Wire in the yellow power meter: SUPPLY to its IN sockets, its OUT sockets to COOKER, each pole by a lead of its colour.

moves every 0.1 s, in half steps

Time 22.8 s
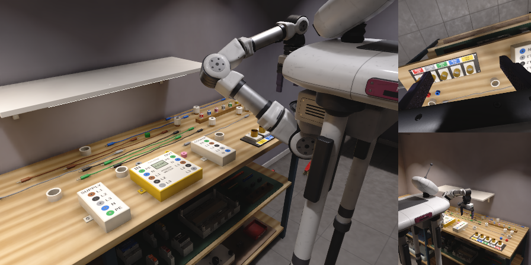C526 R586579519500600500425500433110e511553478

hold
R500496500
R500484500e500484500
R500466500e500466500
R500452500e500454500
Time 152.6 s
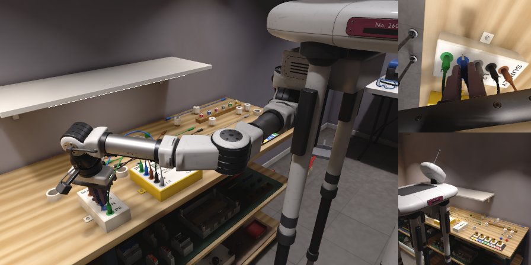C526 R427631415502598522403497525012e516580395

hold
hold
R502500500498498498500
R502498500
hold
hold
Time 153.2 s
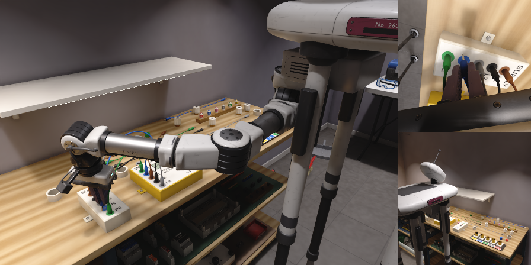C526 R427631415503598521403498524012e516579395

hold
R500502500
R500506500
R500510500
R500514500
R500518500
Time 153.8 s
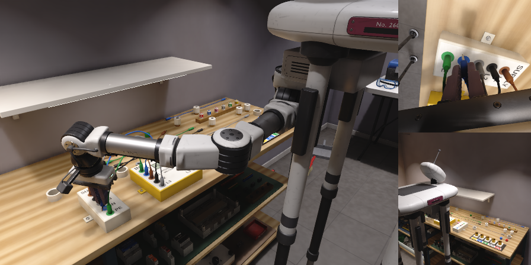C526 R427631415503598521403497524012e516580395

R500524500
R500528500
R500534500
R500536498
R498540496
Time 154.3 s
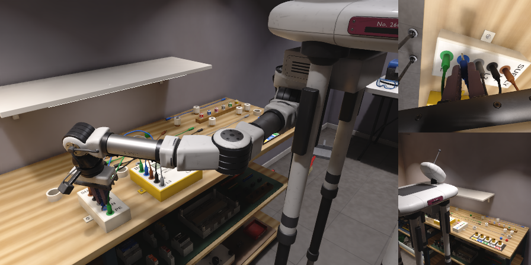C526 R428632416503598522403497525012e516580395

R498542494
R496502498500500500500
hold
hold
R502500500
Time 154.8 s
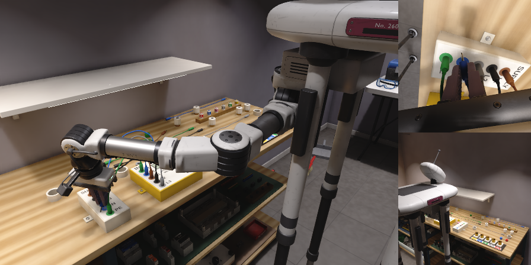C526 R427633416503598522403497524012e515580395

hold
hold
R500498500
hold
hold
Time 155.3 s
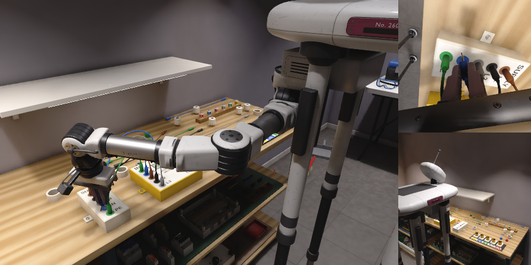C526 R427632416503598522403497525012e516580395

hold
hold
R500492500
R500484500
R500478500
R500478500
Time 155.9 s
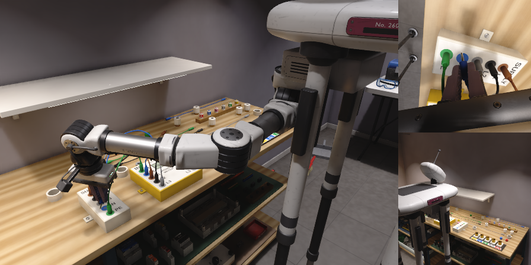C526 R427629416503598522403497525012e516579395

R500486500
hold
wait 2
R502500502 B500501500
R504500506 B500503500
R508500510 B500506500
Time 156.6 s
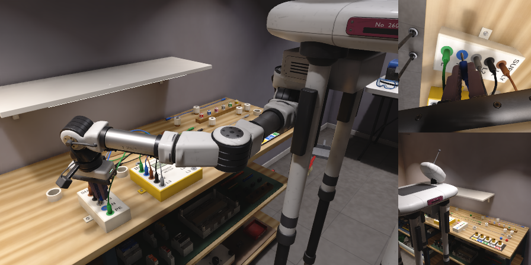C526 R427627416503598522403497525012e516578394

R513500511 B500509500
R515500513 B500511500
R517500517 B500512500
R521500521 B500514500
R523500521 B500515500
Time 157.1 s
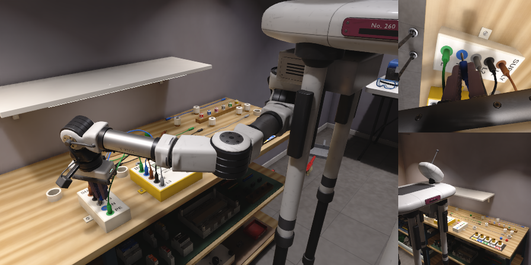C526 R427627416503598521403497525012e515578387

R521502521 B500516500
R521502521 B500516500
R521500521 B500515500
R521500521 B500514500
R521500521 B500514500
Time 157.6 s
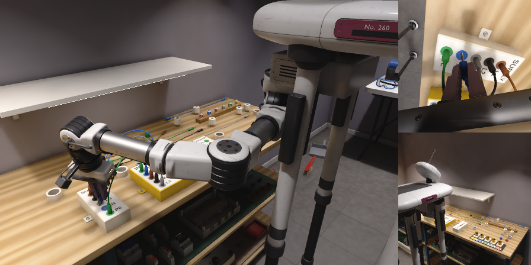C526 R427628416503598521403497525012e513579379

R519500517 B500513500
R515500513 B500510500
R511500512 B500508500
R508498510 B500506500
R504500506
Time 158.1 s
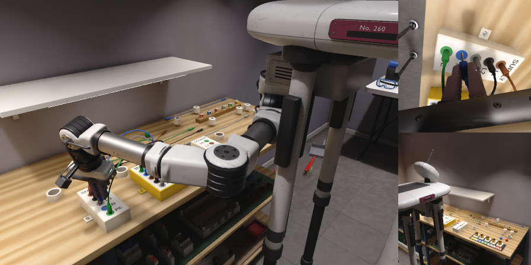C526 R427628416503598521403497525012e511579374

R502500502
hold
hold
hold
R500500500506502498500
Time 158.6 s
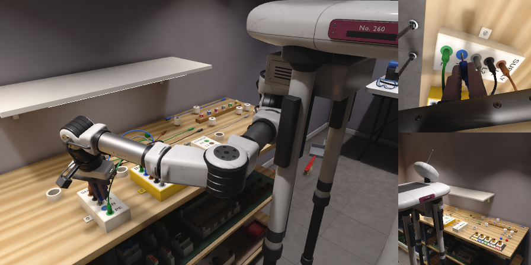C526 R427628416503598522403497525012e511579374

R500500500512504495500
R500500500520508491500
R500500500527510487500
R502500500533512484500
R502502500535512484500
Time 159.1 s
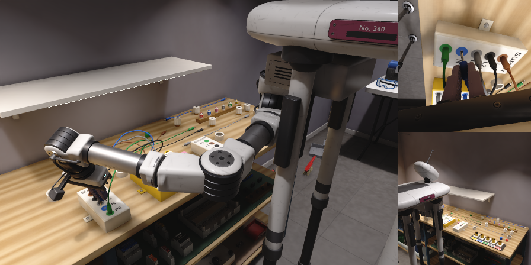C526 R427628416514591540405500532012e508584376

R500502498535512484500
R500502500537512484500
R500502500535510484500e471514527
R502504500531508487500
R500502498524506491500e475502521
